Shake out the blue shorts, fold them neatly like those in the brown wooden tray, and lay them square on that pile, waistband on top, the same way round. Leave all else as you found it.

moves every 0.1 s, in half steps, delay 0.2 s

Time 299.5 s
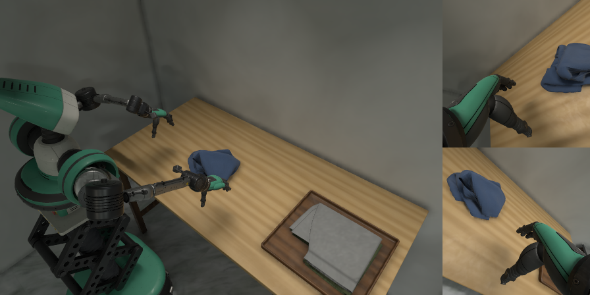C542 R485751451499600500565501576096t515488623i521606624m504606625r487607622l472604602e422661377 L424734541500600501434500425096t515512623i521394624m504394625r487393622l472396602e335703566

hold
R510494490500506500500
R526488474500514500500
R540482460500520500500
R548478454500524500500
R552478450500526500500
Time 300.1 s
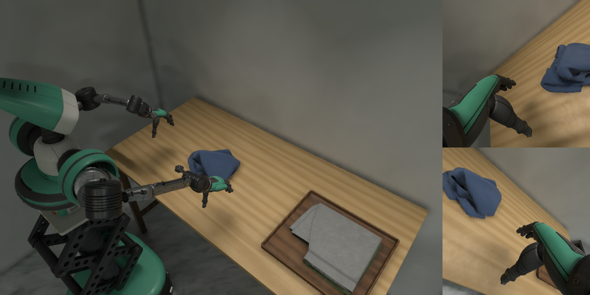C542 R488750448499600500570501572096t515488623i521606624m504606625r487607622l472604602e421661377 L424734541500600501434500425096t515512623i521394624m504394625r487393622l472396602e335703566

R554476446500526500500
R556474444500528498500
R558474444500530498500
R562474442498530500500e506488512
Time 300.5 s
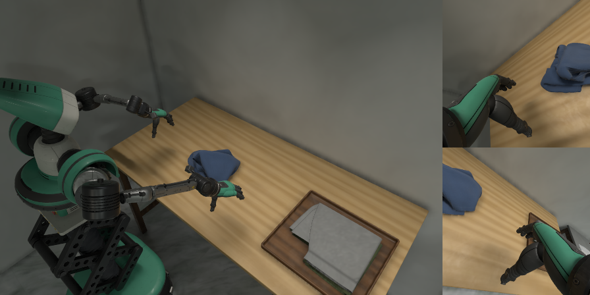C542 R498745438499600500581501558096t515488623i521606624m504606625r487607622l472604602e420660376 L424734541500600501434500425096t515512623i521394624m504394625r487393622l472396602e335703566

R562472440500530500500
R562472440500532500500
R562474440500532498500
R562474440498532498500
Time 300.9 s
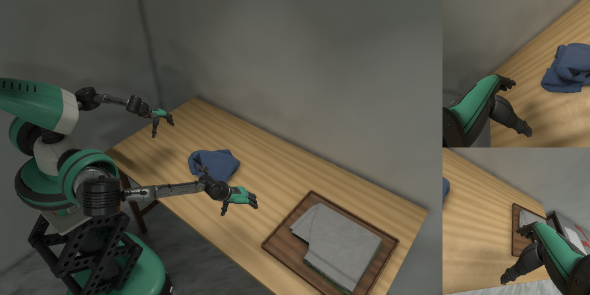C542 R511740426499600501592500539096t515488623i521606624m504606625r487607622l472604602e420659378 L424734541500600501434501425096t515512623i521394624m504394625r487393622l472396602e335703566

R560472442498530498500
R558472442500530500500
R558474444500528500500e524504518
R556476446500528500500
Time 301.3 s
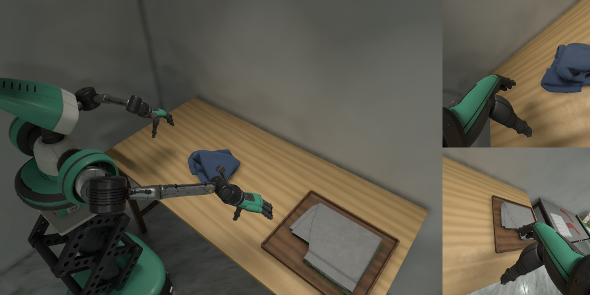C542 R523735413500600500598500519096t515488623i521606624m504606625r487607622l472604602e423659380 L424734541500600501434500425096t515512623i521394624m504394625r487393622l472396602e335703566

R554478450498526498500
R548480454500526498500
R544480456500522498500
R532484468500516500500
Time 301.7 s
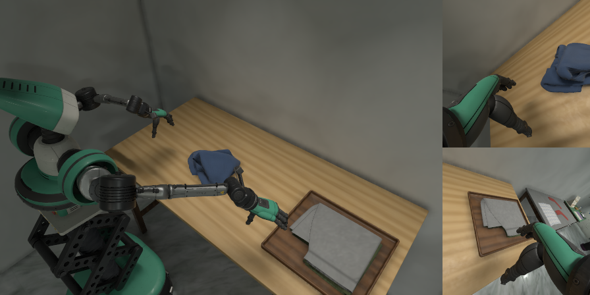C542 R535730402500600500600500497096t515488623i521606624m504606625r487607622l472604602e430662384 L424734541500600501434501425096t515512623i521394624m504394625r487393622l472396602e335703566

R516492484
hold
hold
hold
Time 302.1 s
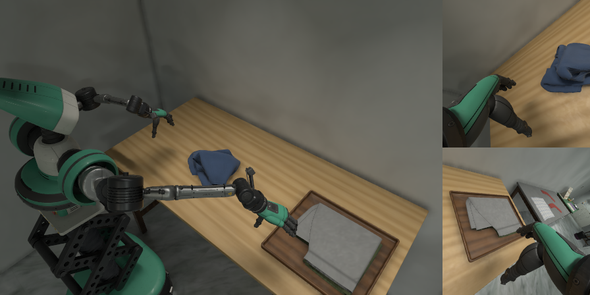C542 R539728397499600500600501490096t515488623i521606624m504606625r487607622l472604602e433664385 L424734541500600501434501425096t515512623i521394624m504394625r487393622l472396602e335703566

hold
hold
B503496500
B510486500
B520472500
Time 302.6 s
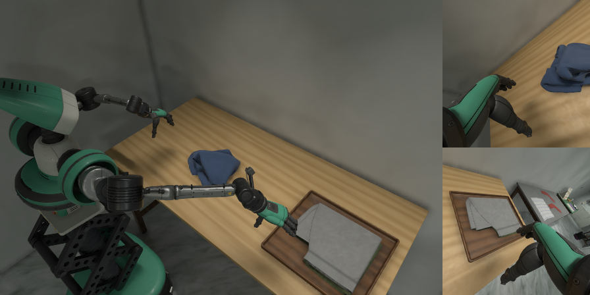C542 R539728397500600500600500490096t515488623i521606624m504606625r487607622l472604602e433664385 L424734541500600501434500425096t515512623i521394624m504394625r487393622l472396602e335703566

B528461501
B533455501
B532455501
B528461500
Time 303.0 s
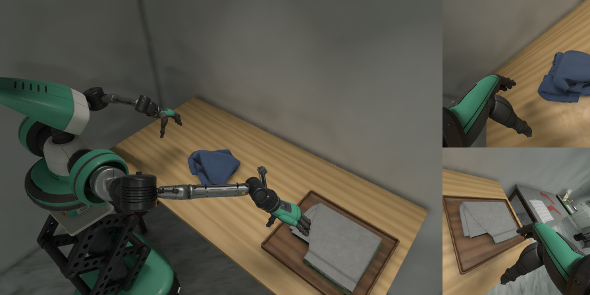C542 R553728396500600500600500490096t515488623i521606624m504606625r487607622l472604602e444664384 L437734540500600501435501424096t515512623i521394624m504394625r487393622l472396602e346703565

B519473500
L488494500 B509487500
hold
hold
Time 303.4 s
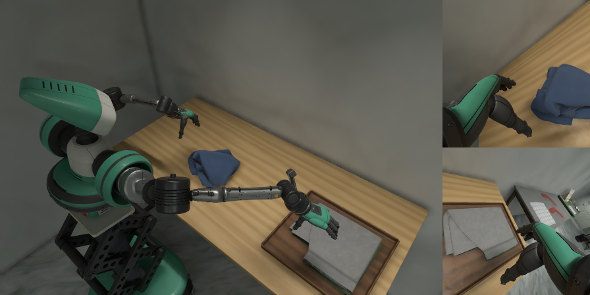C542 R572729395499600500600501491096t515488623i521606624m504606625r487607622l472604602e464664382 L457735539499600501435500424096t515512623i521394624m504394625r487393622l472396602e366703563

hold
hold
hold
hold
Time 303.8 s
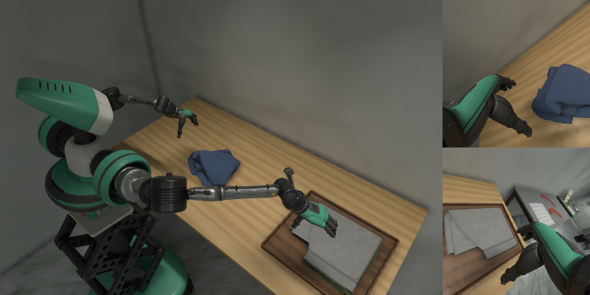C542 R570727395500600500600500491096t515488623i521606624m504606625r487607622l472604602e464664382 L454734539500600501435501424096t515512623i521394624m504394625r487393622l472396602e366703563

hold
hold
hold
hold
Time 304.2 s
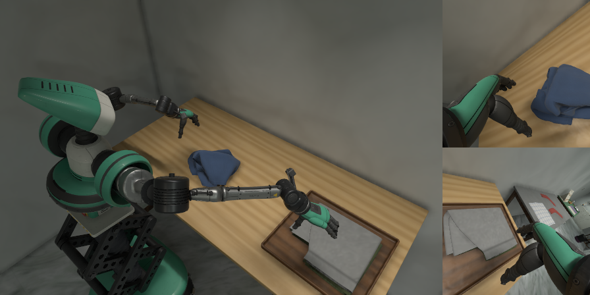C542 R571728395500600500600500491096t515488623i521606624m504606625r487607622l472604602e465664382 L455734539500600501435500424096t515512623i521394624m504394625r487393622l472396602e366703563

R488500512500492498500 L504500504500504500500t500495501i500505501m500505500r500505500l500503502
R472500524502484496500 L504500508500506500500t500490501i500510501m500511500r500511500l500508504
R462498532502478494500 L504500510500508500500t500489501i500512501m500512500r500512500l500509504
R460498534502478494500 L504500510500508500500t500487500i500512500m500512500r500512500l501508504
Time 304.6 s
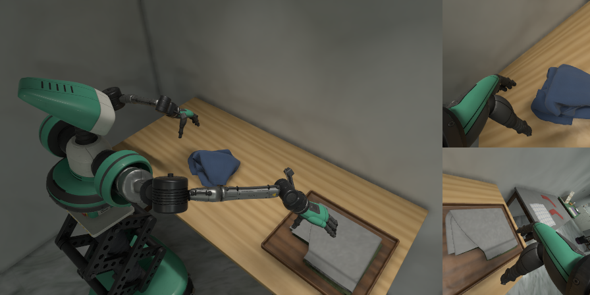C542 R569728397501600501600499496096t515488623i521606624m504606625r487607622l472604602e462662381 L456734540500600501433500426092t515507624i521400625m504399625r488399622l472399604e366703563

R462500536502476494500 L506500510500510500500t500488500i500511500m500512500r500512500l501506503
R462500536504476494500 L508502510500510500500t500488500i500511500m500512500r500512500l500510502
R460500536504474494500 L508504510500510500500t500495500i500502500m500501500r500506500
R458500536504474494500 L508504510500510500500t501484499i500507500m500503500r500505500l500508500
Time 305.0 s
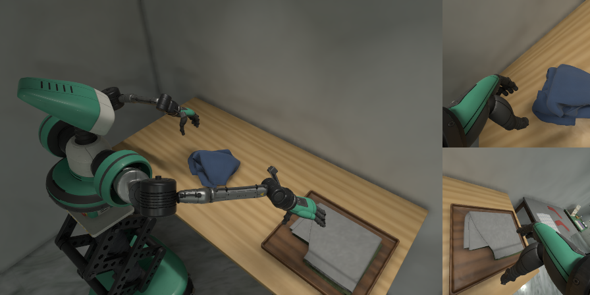C542 R562728404505600502599495510096t515488623i521606624m504606625r487607622l472604602e457661377 L457735541500600501429500430065t515493624i521414626m504413625r488413622l473408608e365703564

R458500538502474494500 L506504512500510498500t500497500i500503500m500504500l500502500
R458500540502472494500e472504480 L506506512500510498500t500492499i500506499l500502500
R458498540504472492500 L508508512500512500500t499504500i500501500
R456500540504472494500 L508508510500512500500i500499500
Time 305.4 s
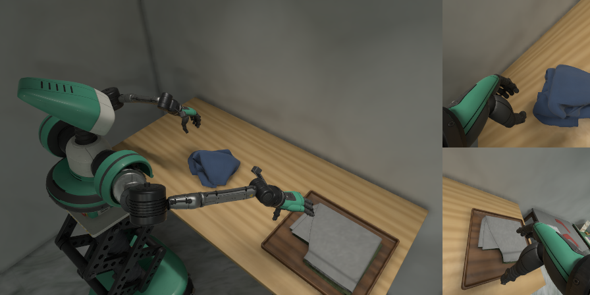C542 R554728411509599505596490527096t515488623i521606624m504606625r487607622l472604602e451661372 L458735543500600501424501435048t516483624i521420626m504418625r488419622l472417609e364704564

R456500540504470494500 L508508510500512500500
R456500538504470494500 L508508510500512500500
R458500540504470492500 L508508510500512500500
R458500540504470492500 L508510512500512498500
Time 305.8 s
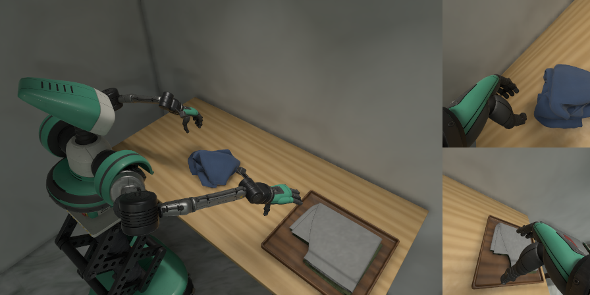C542 R545728421513599511586483548096t515488623i521606624m504606625r487607622l472604602e445666366 L460738546500600501418500442050t515485624i521420625m504420625r488420622l472418609e362705565

R458500540504468492500 L508512512498512498500
R458500538504468492500 L508512512498512500500
R460500538504468492500 L508512510500512500500
R462502538504470494500 L508512508500512500500
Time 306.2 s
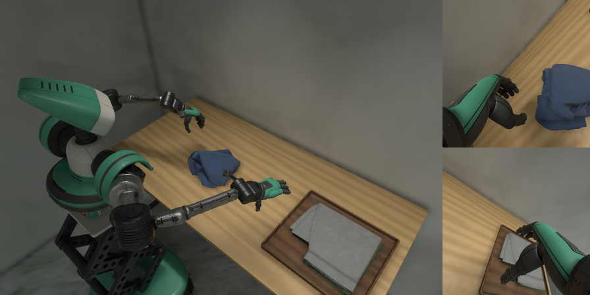C542 R537728428516597516574478563096t515488623i521606624m504606625r487607622l472604602e442671363 L462739548500600500414500449050t515486624i521420625m504420625r488420622l472418609e361706565

R462502536506470496500 L506514508500512500500
R462502536510470498500 L508512510500512500500
R464502536512468498500 L508514510500512500500
R464504536512468498500 L508516508500512500500
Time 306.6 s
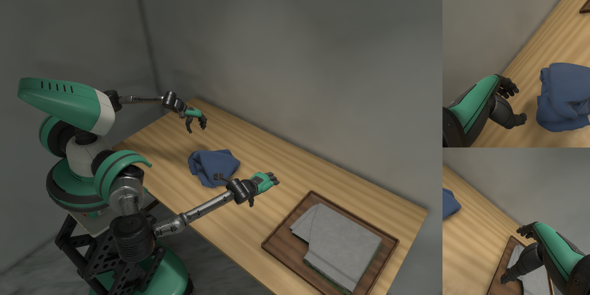C542 R530728436516596523558472576096t515488623i521606624m504606625r487607622l472604602e440679359 L463742550500600500410500456050t515486624i521420625m504420625r488420622l472418609e361708565

R466504534512470498500 L508520506500512500500
R466504534512470498500 L508522506500510498500
R468504534510470498500 L508524504500510498500e498504500
R468504532510470498500 L508528506500510500500
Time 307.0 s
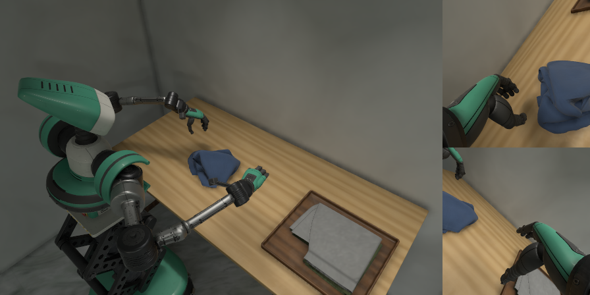C542 R523729444512593534540464584096t515488623i521606624m504606625r487607622l472604602e441688357 L465746551499600500407500464050t515486624i521420625m504420625r488420622l472418609e361709565

R470504530510472498500 L510528506500510500500
R472506530512472498500 L512530502500510500500
R472508530512472500500 L510532502500510500500
R474508528510472500500 L510534502500510500500
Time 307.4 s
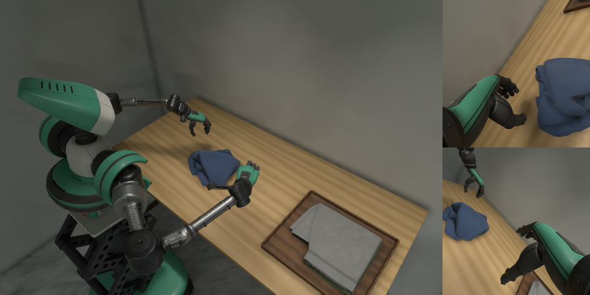C542 R516730451506591542521458588096t515488623i521606624m504606625r487607622l472604602e444695358 L467751552500600500404500471050t515486624i521420625m504420625r488420622l472418609e361711565

R474506528510474498500 L510534502500510500500
R476506528510474498500 L510534500500510500500
R476506526508476498500 L510532500500510498500
R480506524508476498500 L510532500500508498500
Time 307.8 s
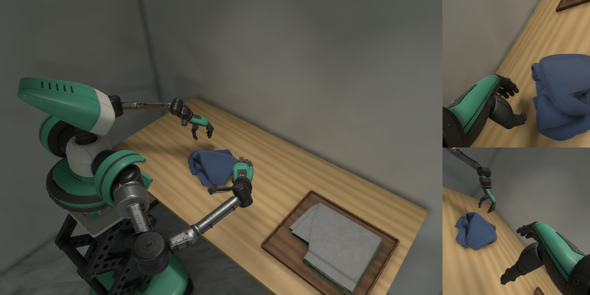C542 R510731458498587550502450587096t515488623i521606624m504606625r487607622l472604602e449700360 L470759553499600500402499478050t515486624i521420625m504420625r488420622l472418609e362715563

R480506522508476498500 L508532500500508500500
R480508522508478498500 L508532500500508500500
R482506520508480500500 L508530502500508500500
R484504520508480500500 L508528500500506500500
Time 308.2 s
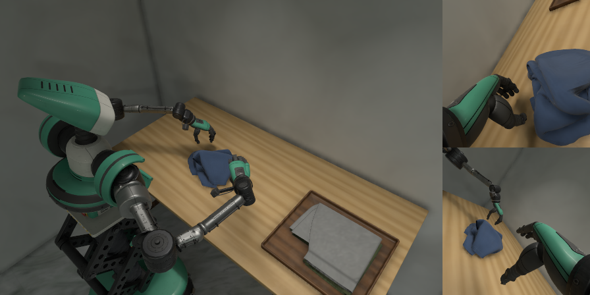C542 R506732462491584553489446583096t515488623i521606624m504606625r487607622l472604602e453701362 L471765553500600500401500484050t515486624i521420625m504420625r488420622l472418609e363717562

R490504512 L504516500
L502506500
R498500498500500500500
R498498498
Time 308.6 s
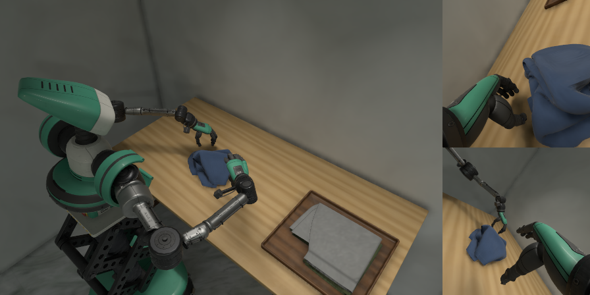C542 R503733465486582556480443579096t515488623i521606624m504606625r487607622l472604602e457702364 L473769553500600500401500487050t515486624i521420625m504420625r488420622l472418609e365719561

hold
hold
L504508500500502500500
L508518500500504500500
L510528496500506500500
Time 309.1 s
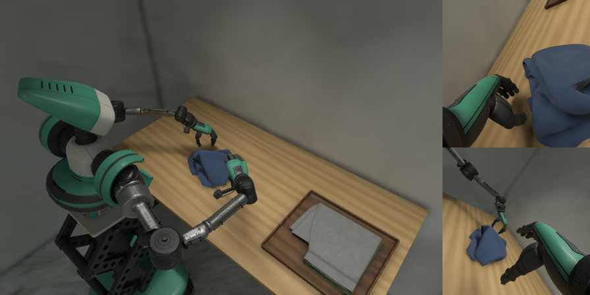C542 R503733465486582556480443579096t515488623i521606624m504606625r487607622l472604602e457702364 L473769553500600500401500487050t515486624i521420625m504420625r488420622l472418609e365719561

L510530496500506500500
L508530494500506498500
L506530494e506506494
L500530490500502500500
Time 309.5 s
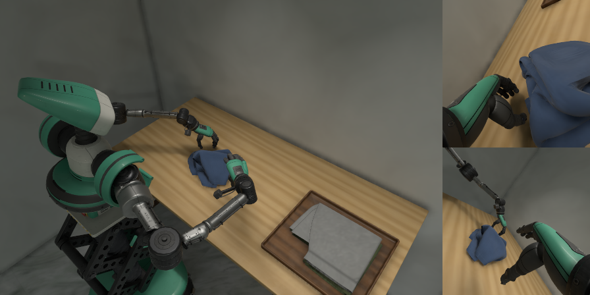C542 R503733465486582556480443579096t515488623i521606624m504606625r487607622l472604602e457702364 L475775552500600500400500491050t515486624i521420625m504420625r488420622l472418609e367722558

L496528488
L494526488
L494524490
L496514494
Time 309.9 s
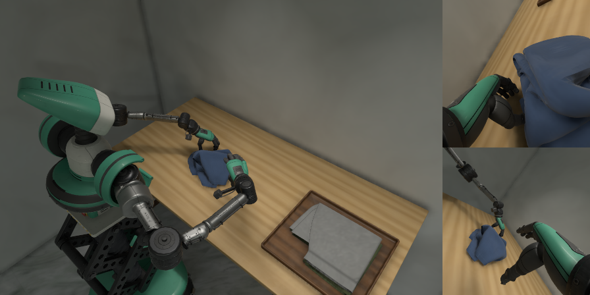C542 R503733465486582556480443579096t515488623i521606624m504606625r487607622l472604602e457702364 L475780551500600500400500492050t515486624i521420625m504420625r488420622l472418609e367723558

hold
Lt500501500
hold
hold
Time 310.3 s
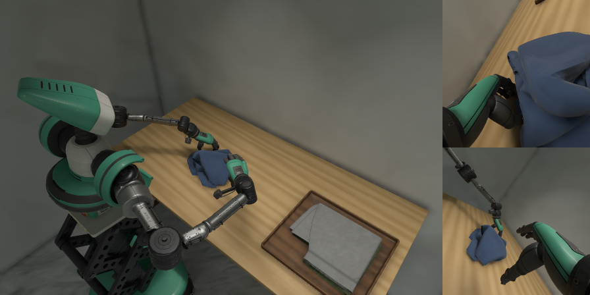C542 R503733465486582556480443579096t515488623i521606624m504606625r487607622l472604602e457702364 L474783549500600500400500492050t515486624i521420625m504420625r488420622l472418609e367725557

Lt500502501
L500502500
L500504500
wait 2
L500504502
Lt500500499
hold
L498504500
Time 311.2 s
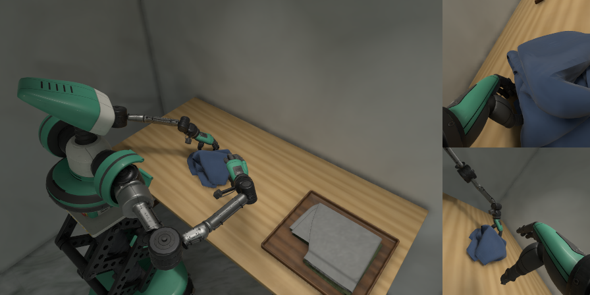C542 R503733465486582556480443579096t515488623i521606624m504606625r487607622l472604602e457702364 L475784549500600500400500492052t516487625i521420625m504420625r488420622l472418609e367725557

hold
Lt499499500
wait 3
L500506502t499499501
hold
L500506500
hold
hold
L498508502
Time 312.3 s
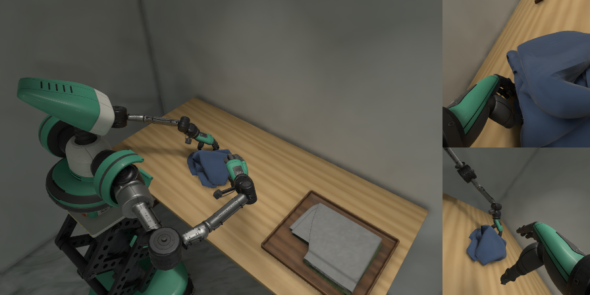C542 R503733465486582556480443579096t515488623i521606624m504606625r487607622l472604602e457702364 L475784549499600500400499492052t515487625i521420625m504420625r488420622l472418609e367725557

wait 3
Lt500497500i500503500m500503500r500503500l500504500
Lt500495500i500505500m500505500r500505500l500506500
Li500505500m500505500r500505500l500506500
L500506502i500505500m500505500r500505500l500506500
Lt500495500i500505500m500505500r500505500l500506500
Li500505500m500505500r500505500l500506500
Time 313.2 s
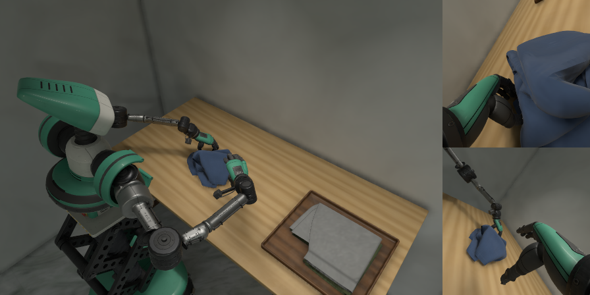C542 R503733465486582556480443579096t515488623i521606624m504606625r487607622l472604602e457702364 L474784549499600500400499492046t515486625i521424625m504424625r488424622l472424609e367725557

Lt500494500i500505500m500505500r500505500l500505500
Li500505500m500505500r500505500l500505500
Lt500493499i500505500m500505500r500505500l500505500
Lt500492499i500505500m500505500r500505500l500505500
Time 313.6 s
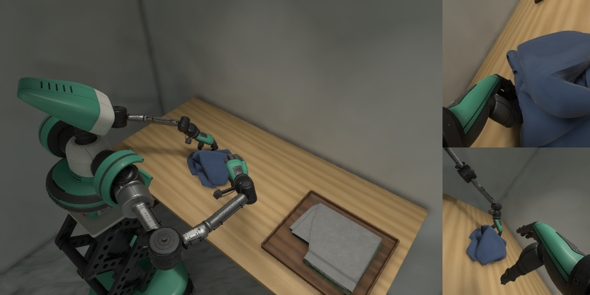C542 R503733465486582556480443579096t515488623i521606624m504606625r487607622l472604602e457702364 L474784549499600500400499492037t515484625i521431625m504431625r488431622l472431609e367725557

Li500505500m500505500r500505500l500505500
Lt500493500i500506500m500505500r500505500l500505500
Li500506500m500505500r500505500l500505500
Lt501498500i500506500m500506500r500505500l500505500
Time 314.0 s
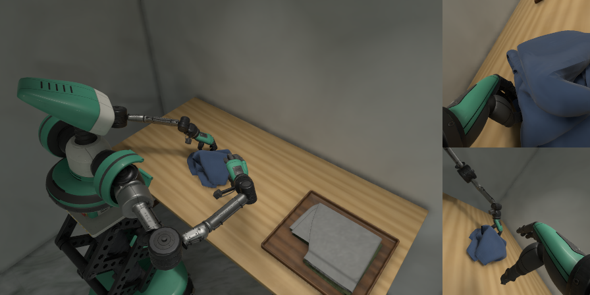C542 R503733465486582556480443579096t515488623i521606624m504606625r487607622l472604602e457702364 L474784549499600500400499492028t515480624i521436626m504437625r488436622l472437609e367725557

Li500507500m500506500r500505500l501505500
Li500508499m500506499r500505500l501505500
Li500508499m500506500r500505500l500505500
Li500508499m500506500r500505500l500505500
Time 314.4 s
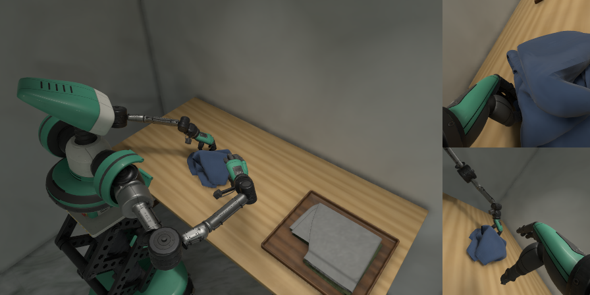C542 R503733465486582556480443579096t515488623i521606624m504606625r487607622l472604602e457702364 L474784549499600500400499492022t514480625i521442626m504443626r488443622l472443609e367725557

Li500506499m500505500r500506500l500505500
Lt501489498m500503498r500506500
Lt502474494i499510496m500506497
Lt504462487i498517492m501509495
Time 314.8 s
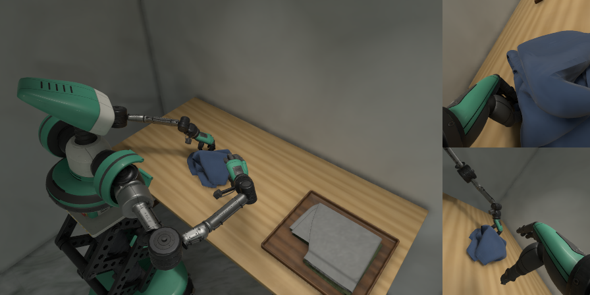C542 R503733465486582556480443579096t515488623i521606624m504606625r487607622l472604602e457702364 L474784549499600500400499492014t515480625i521451625m504450626r488449622l472450609e367725557

L500506500t504463485i497518491m501511495
L500506500t504466485i497518490
Li497519490m500511495
Lt504466485i497519490
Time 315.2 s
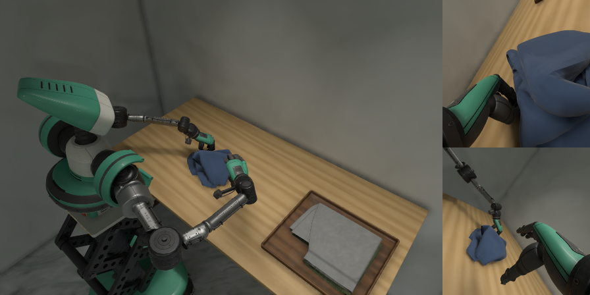C542 R503733465486582556480443579096t515488623i521606624m504606625r487607622l472604602e457702364 L474784549500600500400500492000t516468623i521453624m505453625r488453622l472452609e367725557

Lm500511494
L500508502t504466485
Lt504466484
L500506500
hold
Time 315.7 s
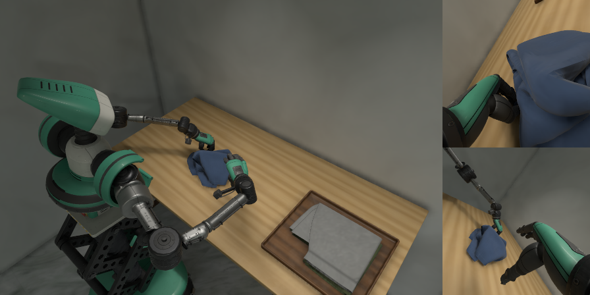C542 R503733465486582556480443579096t515488623i521606624m504606625r487607622l472604602e457702364 L474784549500600500400500492000t516466623i521452625m505453626r488453622l472452609e367725557

R502500502
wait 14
L498498506
L496488512
L496478518
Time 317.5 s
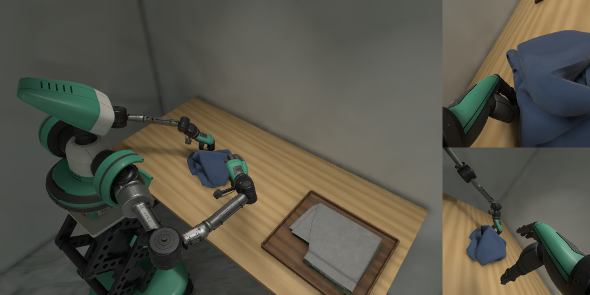C542 R503733465486582556480443579096t515488623i521606624m504606625r487607622l472604602e457702364 L474784549500600500400500492000t516466623i521452625m505453626r488453622l472452609e367725557

L496470518
L494466518
L494464520502498500500
L494464520500496498500
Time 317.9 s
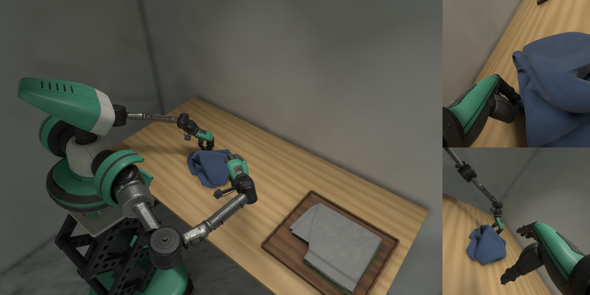C542 R503733465486582556480443579096t515488623i521606624m504606625r487607622l472604602e457702364 L474780552500600500400500492000t516466623i521452625m505453626r488453622l472452609e366724558

L494466520500494500500
L492466520500494500500
L492466520500494500500
L492468518500494500500
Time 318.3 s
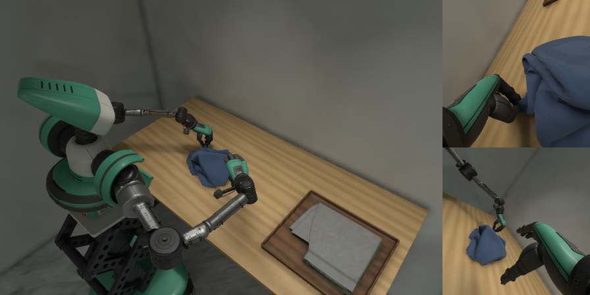C542 R503733465486582556480443579096t515488623i521606624m504606625r487607622l472604602e457702364 L472772557500600500401500489000t516466623i521452625m505453626r488453622l472452609e364720561

L494470516
L494472516500496500500
L492474516500496500500
hold
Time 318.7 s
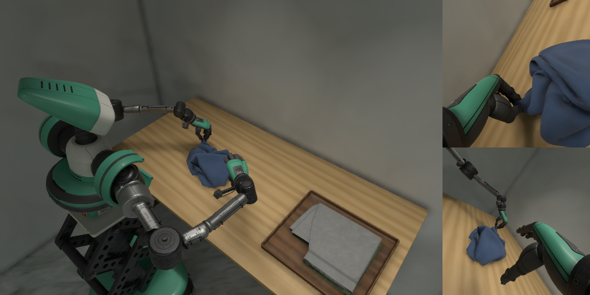C542 R503733465486582556480443579096t515488623i521606624m504606625r487607622l472604602e457702364 L471767560500600500401500486000t516466623i521452625m505453626r488453622l472452609e362718562

hold
L500500498
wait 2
L500496500
L498478500500500498500e496486506
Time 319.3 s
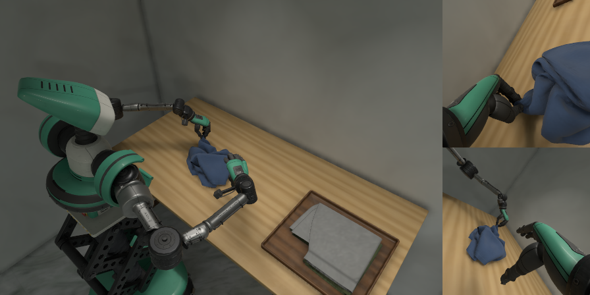C542 R503733465486582556480443579096t515488623i521606624m504606625r487607622l472604602e457702364 L470764561500600500401500484000t516466623i521452625m505453626r488453622l472452609e361717563

L498460498500498496500
L496446498500498494500
L496444498502498494500
L496440498502500494500
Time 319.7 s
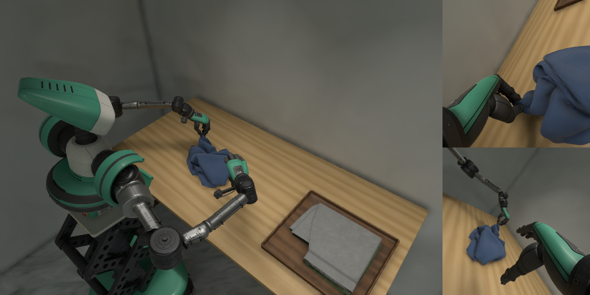C542 R503733465486582556480443579096t515488623i521606624m504606625r487607622l472604602e457702364 L470759561502600500401502484000t516466623i521452625m505453626r488453622l472452609e361715564

L496438496502498494500
L494436496500498492500
L494434496500498492500
L494432496500498492500e490472508
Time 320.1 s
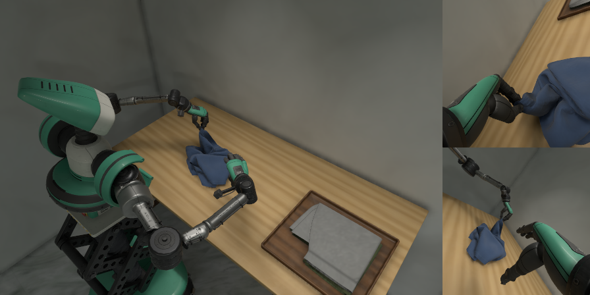C542 R503733465486582556480443579096t515488623i521606624m504606625r487607622l472604602e457702364 L469746561508600502402508483000t516466623i521452625m505453626r488453622l472452609e358711566

L494432494502498492500
L494430494502500492500
L494428494502500492500
L494426494502498492500
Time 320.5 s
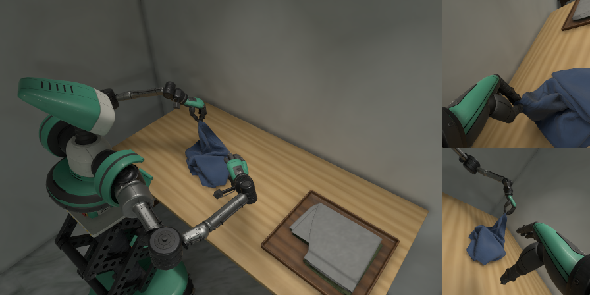C542 R503733465486582556480443579096t515488623i521606624m504606625r487607622l472604602e457702364 L468732560513599503403513482000t516466623i521452625m505453626r488453622l472452609e356706567

L492426492502498492500
L492424492500498490500
L492424492502500490500e496470502
L492422492502500490500e494468502
